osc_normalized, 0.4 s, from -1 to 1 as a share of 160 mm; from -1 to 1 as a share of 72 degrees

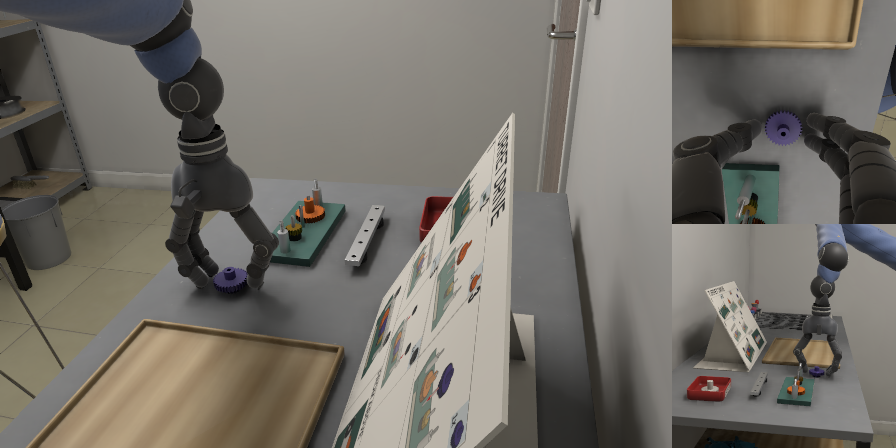R 632 -126 850, 0 -1 -100, -93 36 0, 58, tips 0 -41 177, 15 39 178, -15 39 178. Base. Camera 795 -805 1282, -1 88 -48, 100 -4 -8

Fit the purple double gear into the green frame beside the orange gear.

[-0.002, -0.001, -0.014, 0.001, 0.002, -0.006, 0.45, 0.000, 0.041, 0.001, 0.000, -0.040, 0.000, 0.000, -0.040, 0.000, 0.000, 0.000, 0.000]
